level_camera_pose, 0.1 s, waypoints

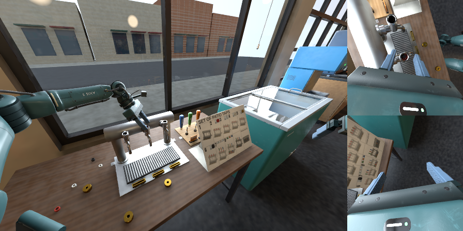R 513 246 255, 30 85 42, 82 -1 -58, 110. L -140 335 483, 49 87 1, -1 1 -100, 48. Base. Head 15 30. Camera 606, 0 51 86, 100 0 0
R628562314530585542582499442110 L465584371549587501499501400048 B500500500 E500500

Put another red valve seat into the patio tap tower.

R628562314530585543582499443110 L465574371
